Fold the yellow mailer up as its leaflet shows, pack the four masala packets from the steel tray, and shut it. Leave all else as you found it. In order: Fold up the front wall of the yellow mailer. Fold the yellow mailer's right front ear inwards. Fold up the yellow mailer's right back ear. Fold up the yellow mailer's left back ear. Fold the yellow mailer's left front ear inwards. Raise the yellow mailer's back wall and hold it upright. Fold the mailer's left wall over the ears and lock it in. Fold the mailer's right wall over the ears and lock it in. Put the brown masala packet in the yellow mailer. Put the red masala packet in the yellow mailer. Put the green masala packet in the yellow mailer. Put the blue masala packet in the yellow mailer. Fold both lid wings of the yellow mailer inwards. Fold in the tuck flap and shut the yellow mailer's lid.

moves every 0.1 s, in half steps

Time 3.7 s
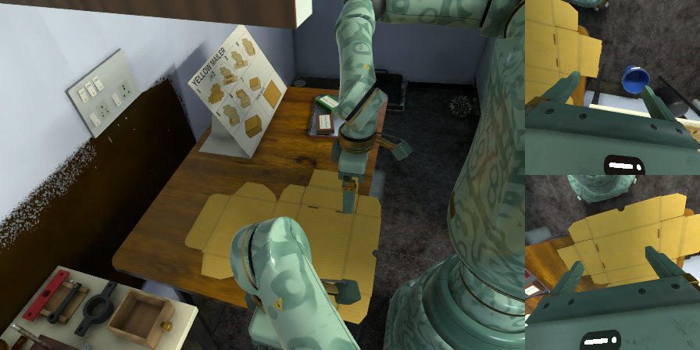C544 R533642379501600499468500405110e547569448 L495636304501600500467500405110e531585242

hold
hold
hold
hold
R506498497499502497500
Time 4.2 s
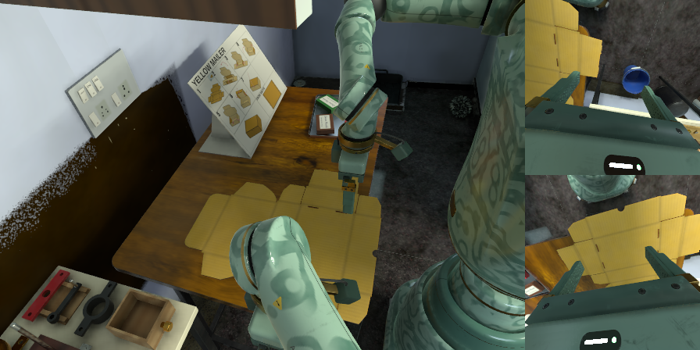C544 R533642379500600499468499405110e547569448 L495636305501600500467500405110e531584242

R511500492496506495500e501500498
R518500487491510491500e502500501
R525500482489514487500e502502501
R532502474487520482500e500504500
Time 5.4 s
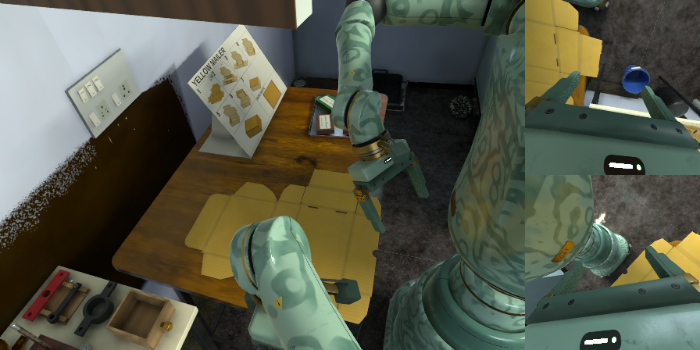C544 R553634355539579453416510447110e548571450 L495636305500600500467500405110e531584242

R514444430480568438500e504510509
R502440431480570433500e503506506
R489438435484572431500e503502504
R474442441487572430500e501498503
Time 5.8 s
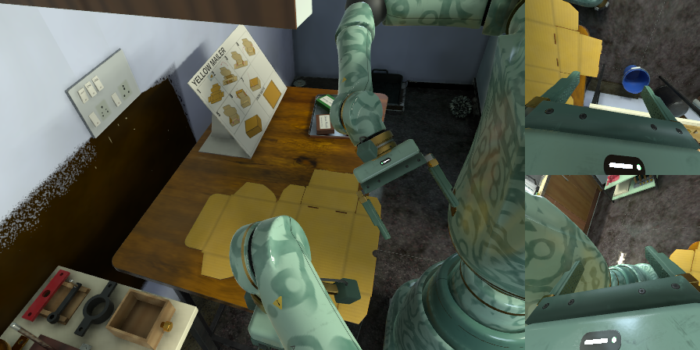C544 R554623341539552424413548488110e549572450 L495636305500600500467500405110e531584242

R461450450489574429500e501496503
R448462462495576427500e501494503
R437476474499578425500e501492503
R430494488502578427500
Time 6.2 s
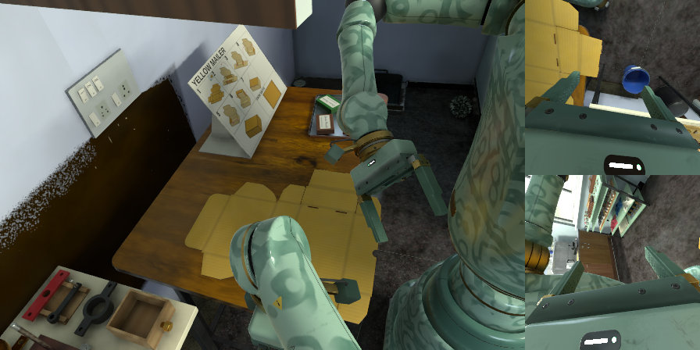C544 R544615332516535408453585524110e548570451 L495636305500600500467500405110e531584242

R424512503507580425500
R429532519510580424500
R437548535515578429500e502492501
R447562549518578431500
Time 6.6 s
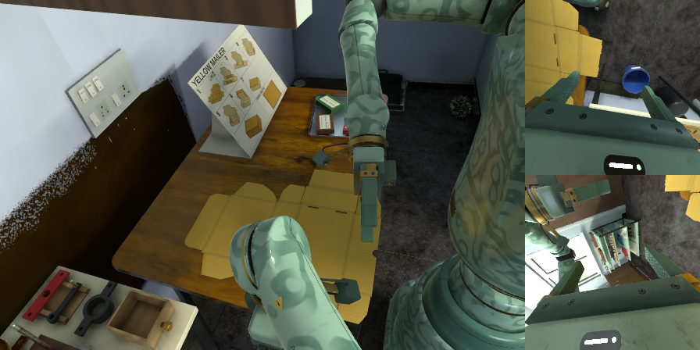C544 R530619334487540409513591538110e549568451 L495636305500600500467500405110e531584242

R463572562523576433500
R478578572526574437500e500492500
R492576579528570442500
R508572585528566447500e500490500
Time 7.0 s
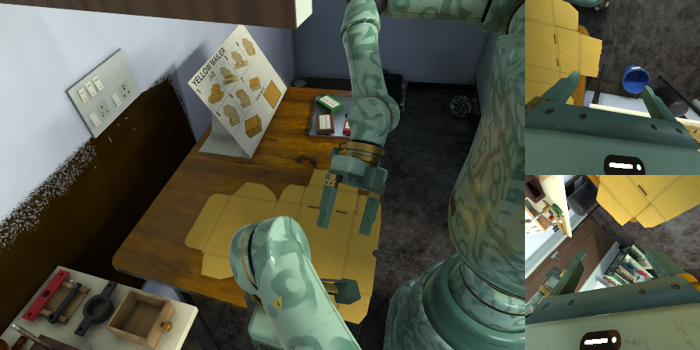C544 R523634348468565431571565528110e549567451 L495636305500600500467500405110e531584242

R521566590530562450500e499486497
R532558586533556454500e498486499
R540550584533550458500e499490497
R545540578532544465500e498490495
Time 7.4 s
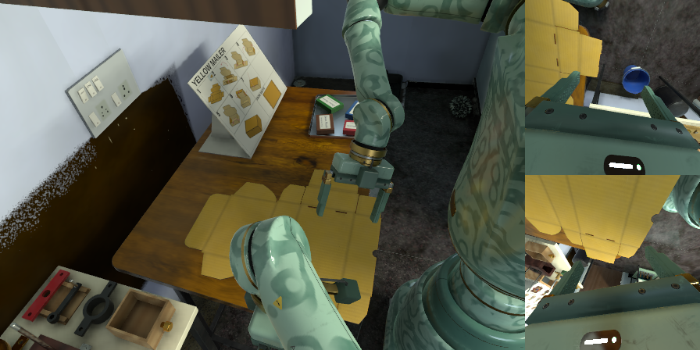C544 R528648366472588462595532502110e549565451 L495636305501600500467500405110e531584242

R547530574530538468500e499490497
R545522566527532474500e499492497
R540516557525528477500e498492495
R537508546521522482500e499494497
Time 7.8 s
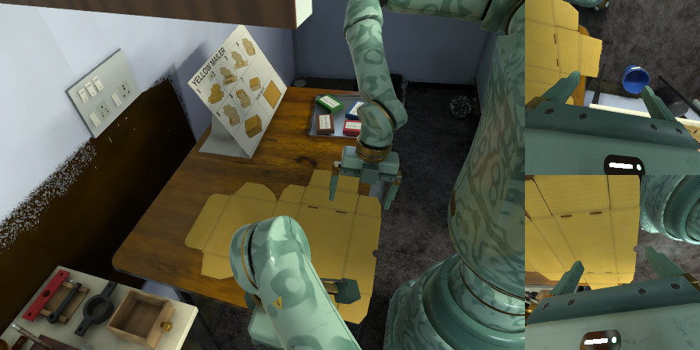C544 R538654382486599490597511479110e549564451 L495636305500600500467500405110e531584242

R531504536517518484500e499496497
R524504528514514489500e498494499
R515502519510508494500e498498495
R509500509505504496500
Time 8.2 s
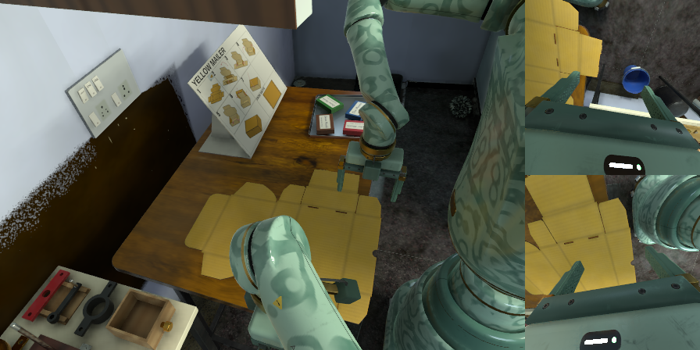C544 R543655389494600501595506469110e549563451 L495636305500600500467500405110e531584242

hold
hold
hold
R498522487 L505512521501500503500
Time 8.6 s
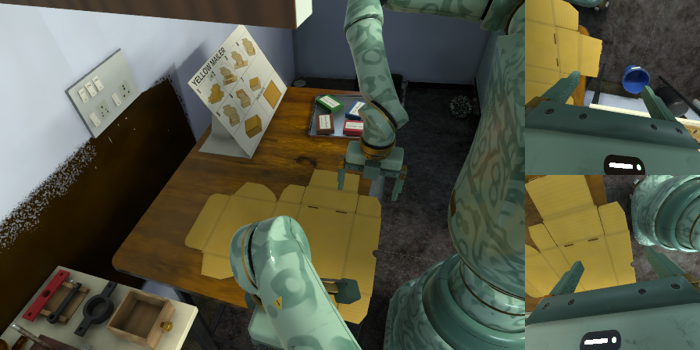C544 R543655389495600501595505469110e549563451 L495636305500600500467500405110e531584242

R495546475502498501500 L508524545502500505500
R492556471 L509538565501500507500
R491546473 L510544577503500508500
R497526485 L513548583504500509500
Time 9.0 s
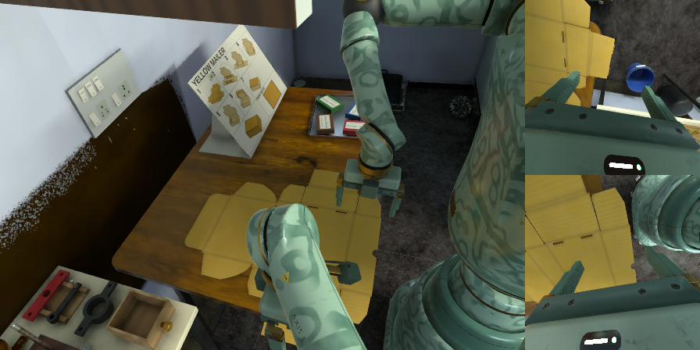C544 R542665384495600502595505470110e546572444 L497643317496600501467499405110e526591249

R498510495 L514548586504500509500
R500500500 L514548586503500511500
L512548585503500511500
L511548582503498511500
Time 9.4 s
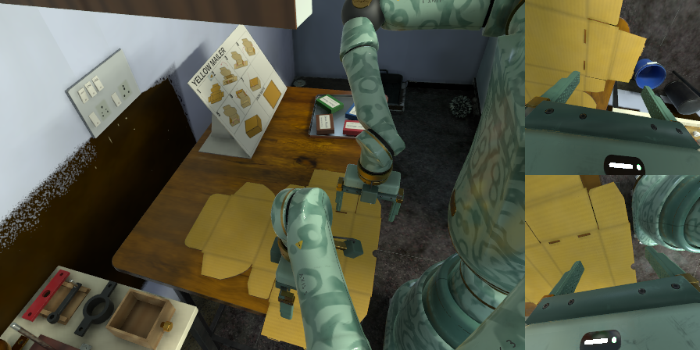C544 R542666383495600502595506470110e546573443 L499654335489599503468500405110e520602262

L513548583504498509500
L513546583504500509500
L512544581504500509500e502550571
L509538565503500508500
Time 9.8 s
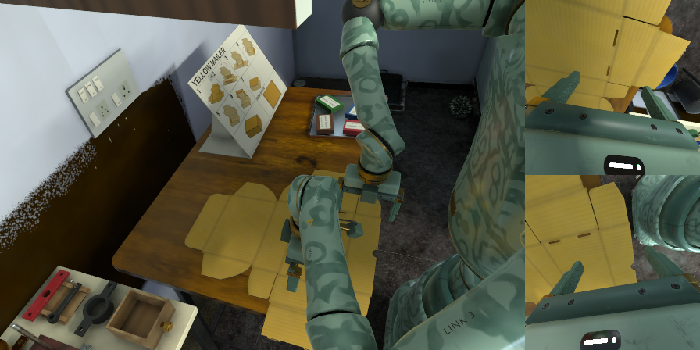C544 R542666383495600502595506470110e546573444 L502664352483598506469500405110e519612277

L506528548502500505500
L504514527
L502504510501500503500
L501500498
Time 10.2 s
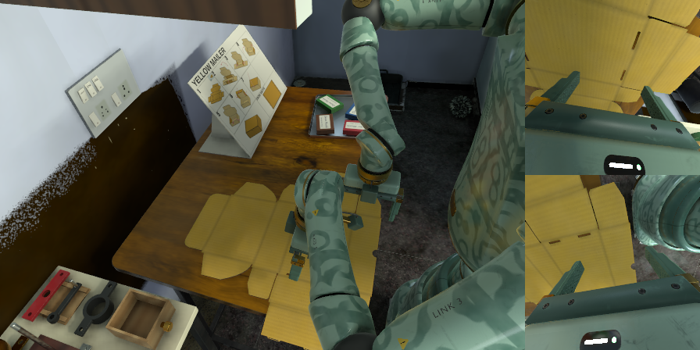C544 R542666383495600502595506470110e546573444 L502668359480598506469500405110e519616283

hold
hold
hold
R496526503 L501524498
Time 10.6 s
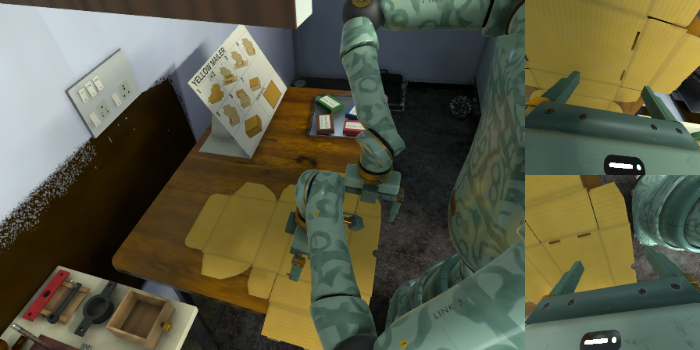C544 R541667383495600502595506470110e546573444 L502668359480598506469500405110e519616283

R494554503 L501548498
R496564503499500497500 L501558498
R497556501498500495500 L499550497
R500542500 L501538498
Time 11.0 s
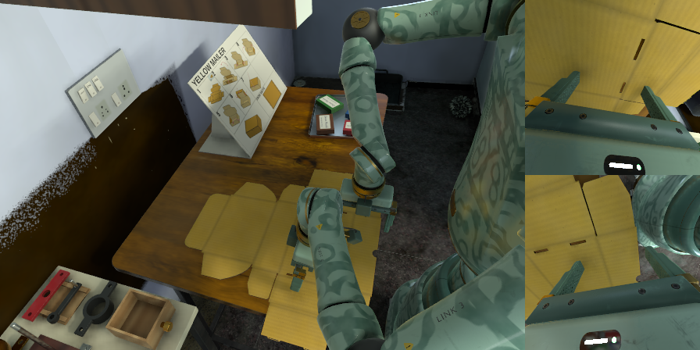C544 R540679383498600502595503469110e546582443 L502679358480598506469499405110e523620283

R500526500 L501524498
R500516500 L500518500
R502514501 L501520498
R502512501 L501522498
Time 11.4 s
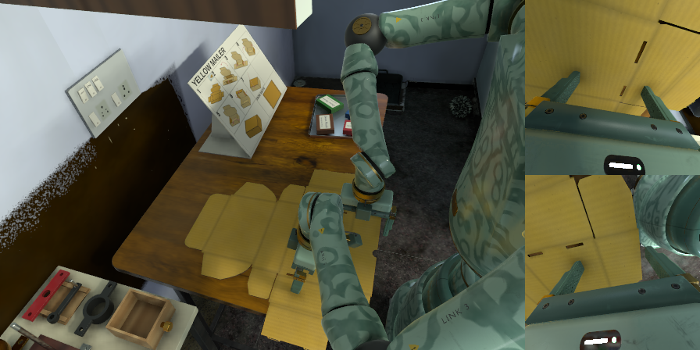C544 R540682383496600502595505469110e547585442 L502681359479598507469501405110e524621283

hold
hold
hold
R492502503499500497500 L501524498
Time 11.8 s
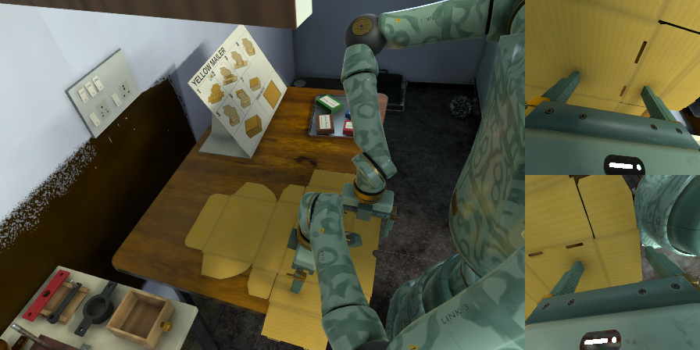C544 R540682383495600502595506469110e547585442 L502681359480598507469501405110e524621283

R483496507 L501528498
R478496509500500500500
R481496506
R484496505
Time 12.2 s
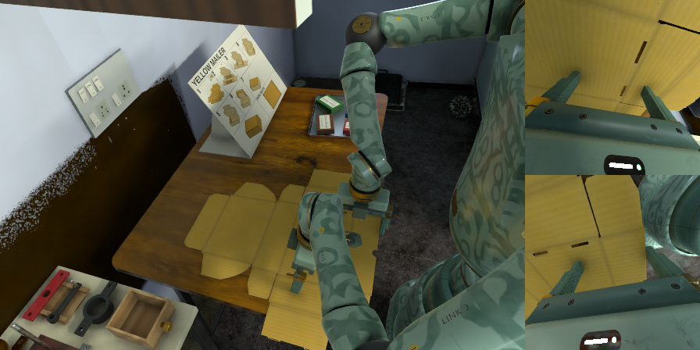C544 R538682384495600502595505469110e547585443 L502681359479598507469501405110e524621283

R485494503500500500500
R487492502
R487490502
R487484502
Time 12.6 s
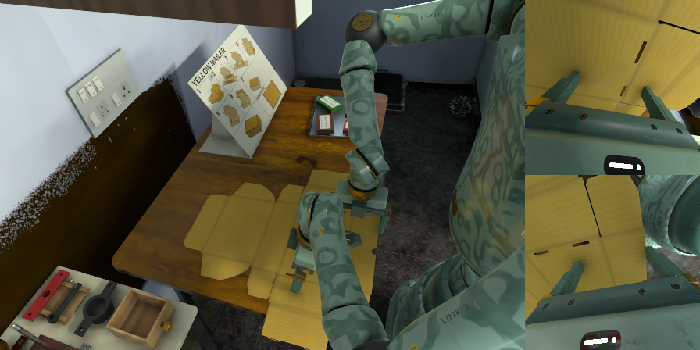C544 R538680385496600502595504470110e547584443 L502681359479598507469501405110e524621283

R486480502
R483474502500502504500
R480468503501502507500
R475464505502502510500
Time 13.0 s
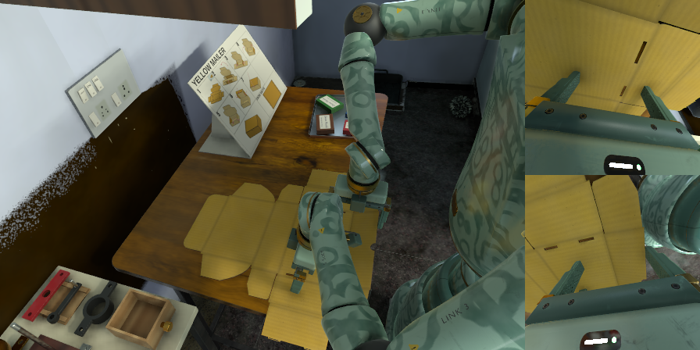C544 R537675385494600502595506470110e546580444 L502681359479598507470501405110e524621283

R469462507503502511500
R464462508504502513500
R456462511505502516500
R447468515504502518500
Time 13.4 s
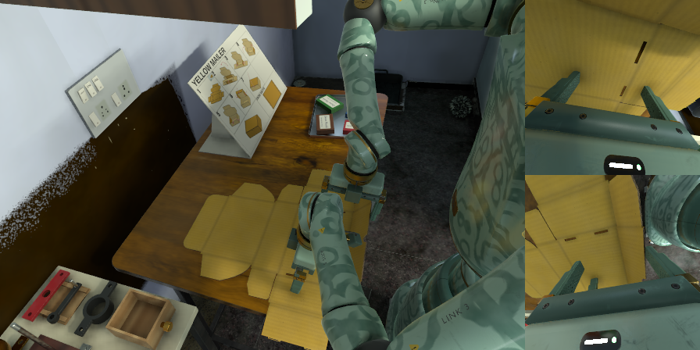C544 R531667386487599505594514470110e546574444 L502681359479597507470501405110e524621283

R443476518504502518500
R442486520504500518500
R445496519505500516500
R447504520507500517500
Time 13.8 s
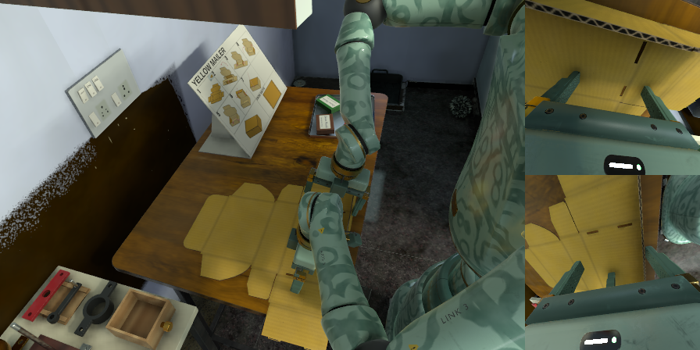C544 R522665389478597507593524471110e546571445 L502681359479598507470501405110e524621283

R451512517508502520500
R459520515507500522500
R468522510507500522500
R478520509507500517500
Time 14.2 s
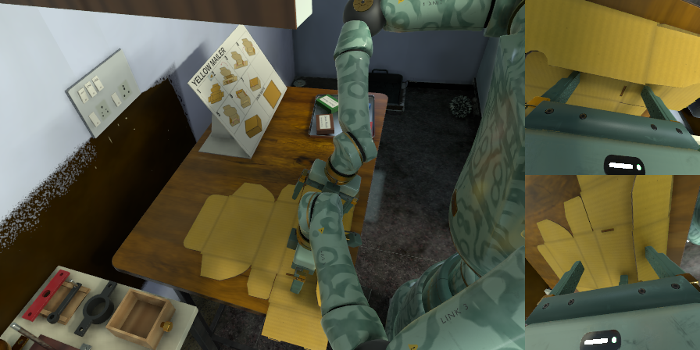C544 R514668392465593511589536472110e546574444 L502681359479598507470501405110e524621283

R484516505505500512500
hold
R488514505503502508500
hold
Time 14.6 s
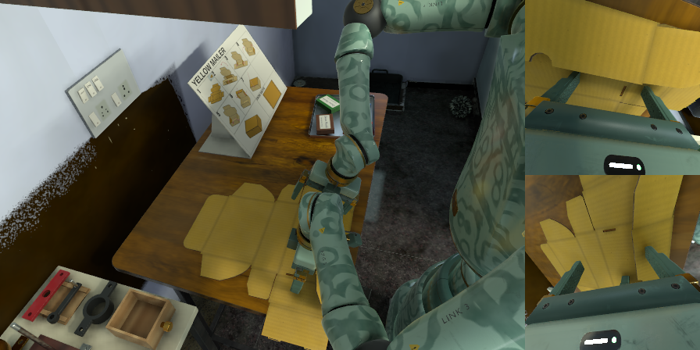C544 R514668392462592512587540472110e546575443 L502681359479597507470501405110e524621283

hold
R499508502497500489500
R513502498492500476500
R538500488490500468500
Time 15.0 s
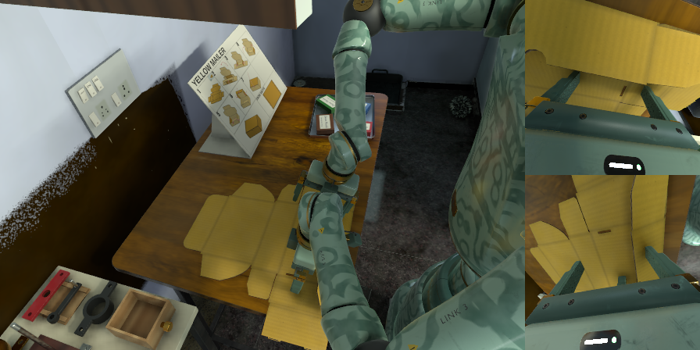C544 R515669392471595510591531471110e546574444 L502681359479598507470501405110e524621283

R563502479488502467470
R575508473488500467500
R574512475490500468460
R564512477492500476464
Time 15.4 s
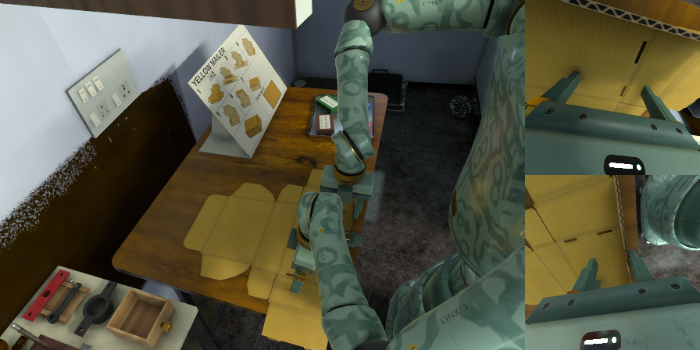C544 R529670387494600502595506470056e546575446 L502681359479598507470501405110e524621283

R547506484496500487460 L504526497
R527502491498500495460 L504516497
R508502497499500497484 L504504497
L504492497
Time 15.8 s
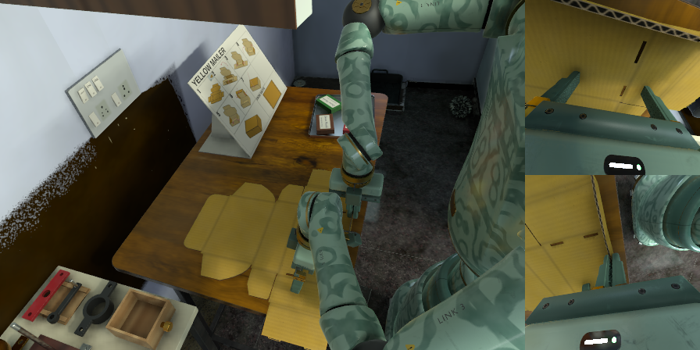C544 R535671385500600500595500470003e546576445 L502680359480598507469500405110e524621283

R499502502 L500484500
R483502516 L483484516
R463502533 L464494531
R445502546 L445500546
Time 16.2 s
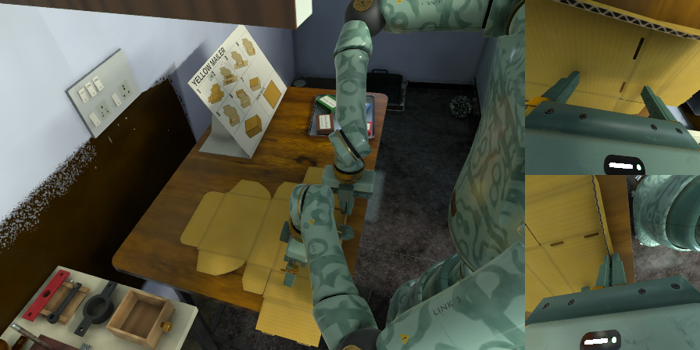C544 R532671388501600500595499470003e547576447 L499678361480598506469500405110e522620287

R438502549 L436502554
R445502546 L444500547
R456502538 L457502534
R473502522 L476508519
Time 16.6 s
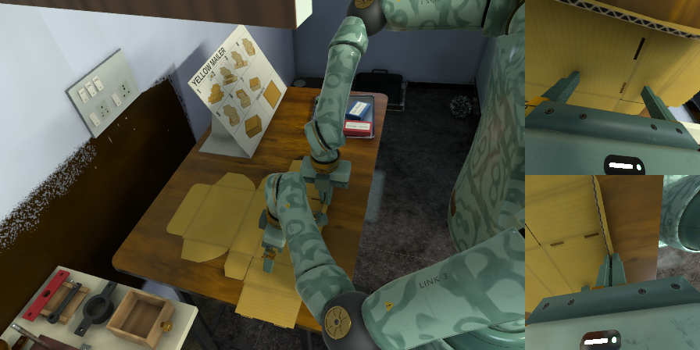C544 R520671398501600500595499470003e549577452 L486679372480598506469499405110e519619298

L492514507
L500516500
L501516498
L501520498
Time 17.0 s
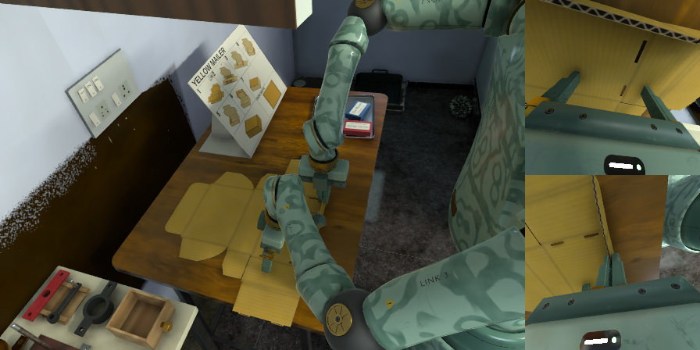C544 R519671398500600500595500470003e550577452 L486681372480598507469500405110e519619300

L501526498
hold
hold
R503500499498500499540
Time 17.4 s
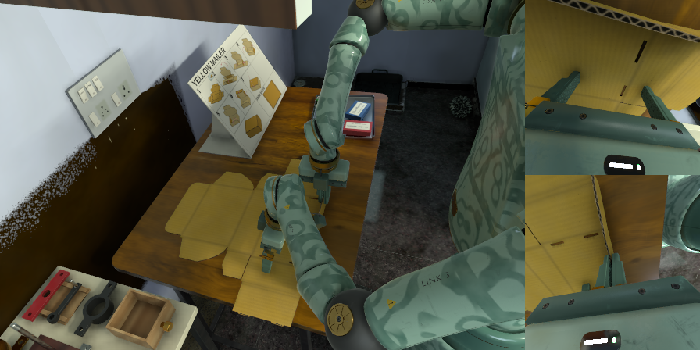C544 R519671398500600500595500470003e550577452 L486681372480598507469501405110e519619300

R506500501500500500540
R511500517500500500540
R515504537498500499530
R522516554
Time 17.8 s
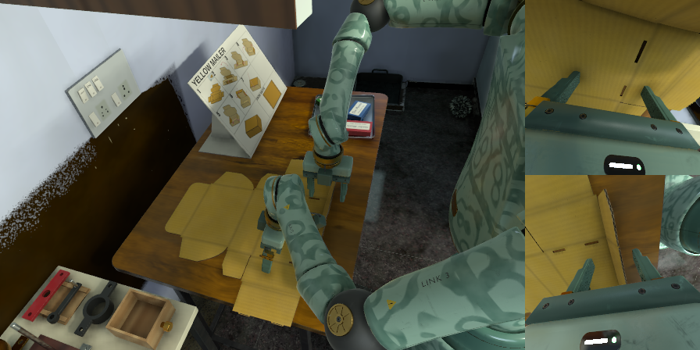C544 R522671401499600500595501470069e551577455 L486681372480598507469501405110e519619300

R525528565e529506544
R522536570501500498500
R515534566501500498487
R493526553 L501526498
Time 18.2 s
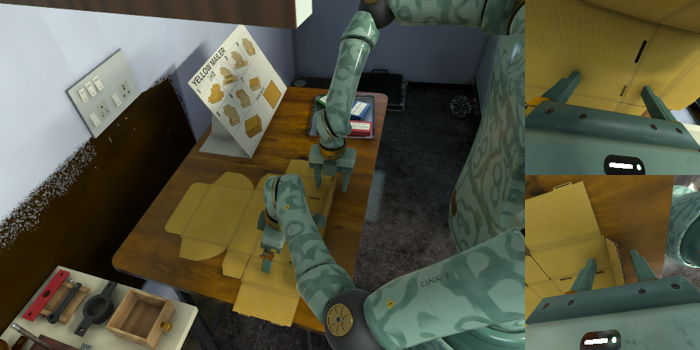C544 R526678416500600500595500470056e558579464 L486681372480598507469501405110e519620300

R466516534
R448508527
R439502522
R435500511
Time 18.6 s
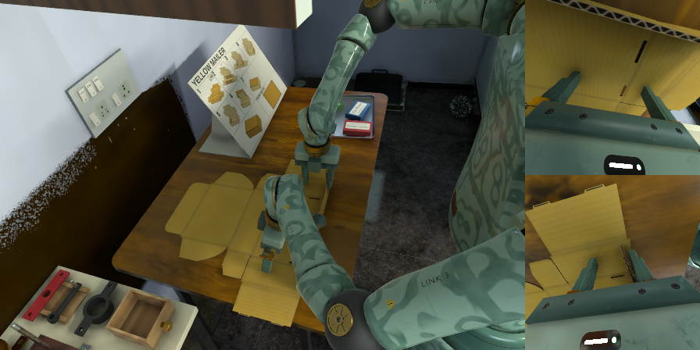C544 R516679422500600500595500470056e558581464 L486681372480598507469501405110e519620300

R435502495
R440500478496500503500
R448500462493500505500
R463502449488500505500
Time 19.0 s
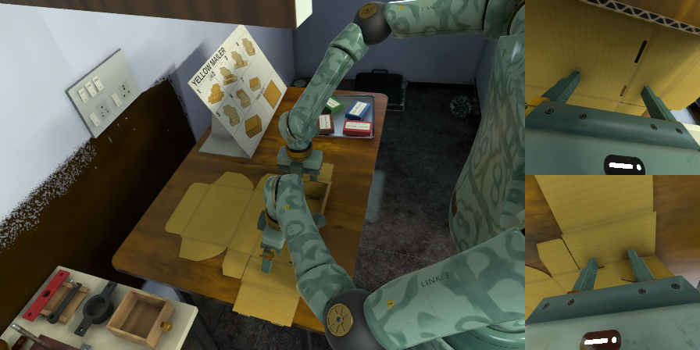C544 R505679416499600496595500470056e554585457 L486681372480598507469501405110e519620300

R478502443484500505500
R494502443481500506500
R505500446481500506500e504504502
R516500456483500507500
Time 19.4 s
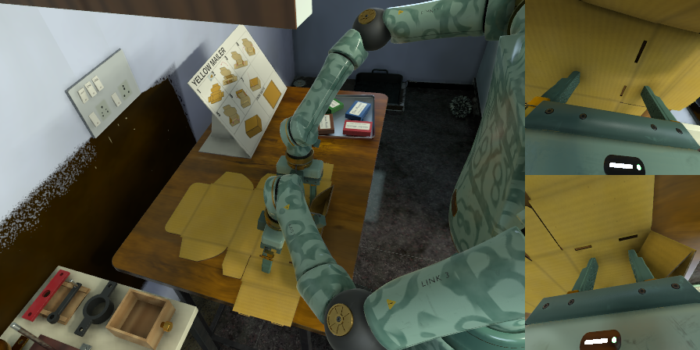C544 R504679405496599485595500470056e553587455 L486681372480598507469501405110e519620300

R519502467486500506500
R518504478487500502500
R514502487490500502500
R506500492493500501500
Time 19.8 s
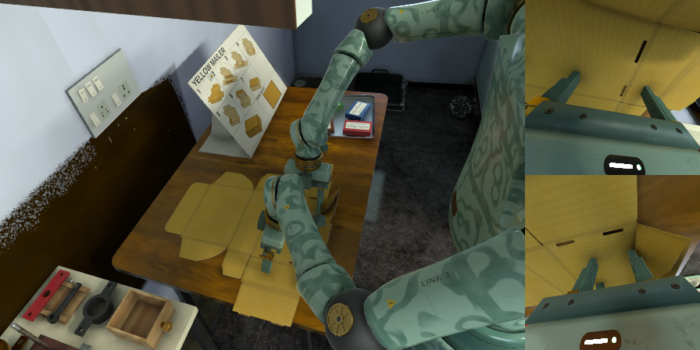C544 R508679400492597476595500470055e555588458 L486681372480598507469501405110e519619300

hold
hold
R499502502500500500500
hold
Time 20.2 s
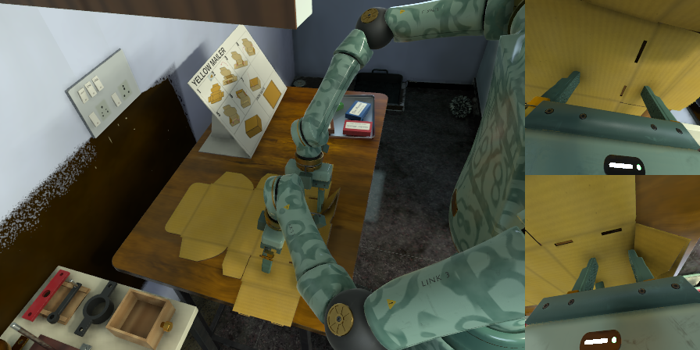C544 R508679400492597475595500470055e556589458 L486681372480598507469501405110e519619300

R487492502
R466474500503500499500
R455448504506500497500
R459424510511500497500
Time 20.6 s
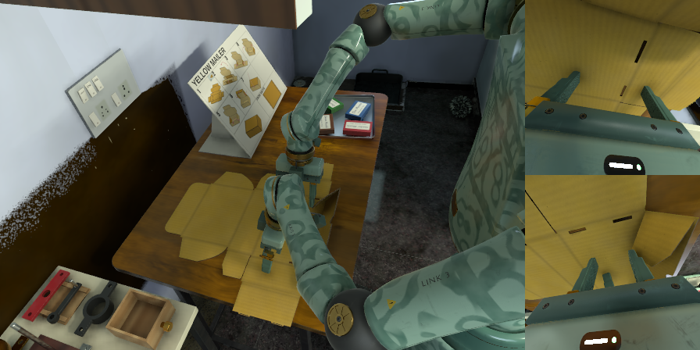C544 R503674400493597477595500470056e554586456 L486681372480598507469501405110e519619300

R467420519511508497500
R475442526506520497500
R480468530502530496500
R483490529498536499500e503480508
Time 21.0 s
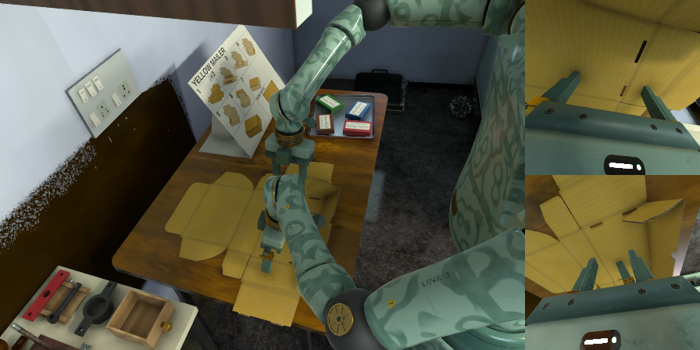C544 R498660405492598484589500455056e552576457 L486681372480598507469501405110e519619300

R485500528496538500500
R486504527496538500500
R486504527496538500500
R486504527497538501500
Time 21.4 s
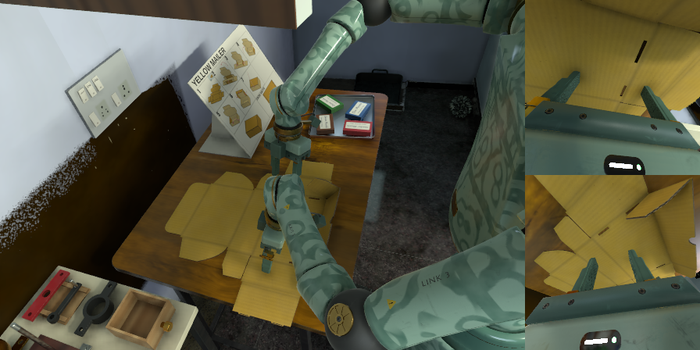C544 R495661411487598484574498432056e554575459 L486681372480598507469501405110e519619300

R486504527497538501500
R486504527496538500500
R486502527496538500496
R488502528497538501500
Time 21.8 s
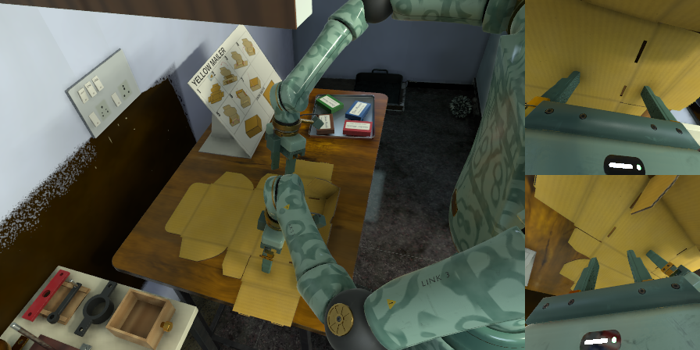C544 R493661416482597486552497415052e555574461 L486681372480598507469501405110e519619300

R488504528497538501497
R486504527496538500500e501492503
R485504528496538500500e498490499
R486502527496538500500
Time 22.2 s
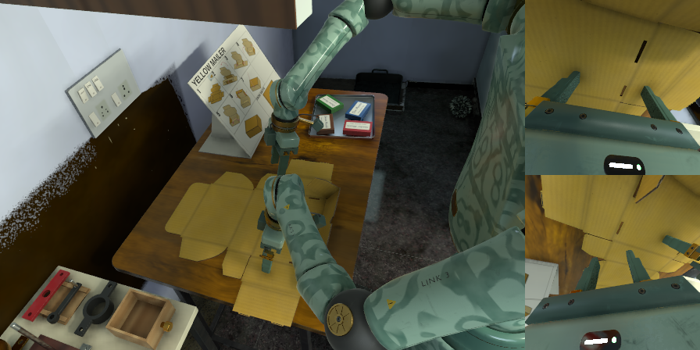C544 R490661422478597489526494404049e555572462 L486681372480598507469501405110e519619300

R487504525497538501500
R486504527497538501500
R486504527496536500500
R486502527496536500500
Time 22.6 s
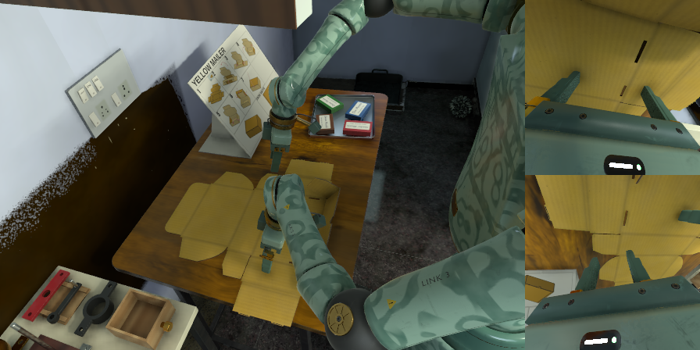C544 R488662427475597492499492400049e556571462 L486681372480598507469501405110e519619300

R486506527498538499500e500508500
R486510527498538499500e502514501
R488530523498534499500
R491558518503524499500
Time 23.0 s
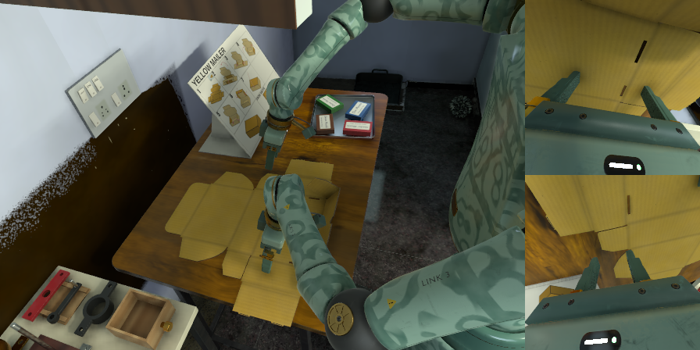C544 R486666432475597498474491404049e555574462 L486681372480598507469501405110e519619300

R493578510505514498500
R495574504505506498500
R497556501504500500500
R498538499e502534492
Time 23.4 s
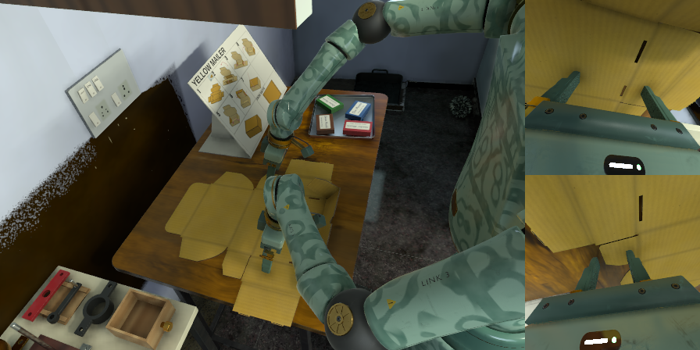C544 R485679433475597502470494405049e553584456 L486681372480598507469501405110e519619300

R499524502e504528500
R499518502
R497514501
hold
